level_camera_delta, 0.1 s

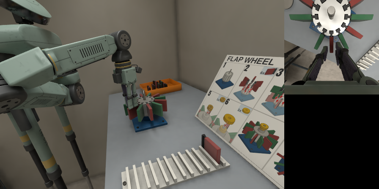R -82 218 525, 0 100 0, 67 0 -74, 23. Base. Camera 349, -5 34 94, 99 14 0

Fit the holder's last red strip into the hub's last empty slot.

R519476483500494500502 B500500500
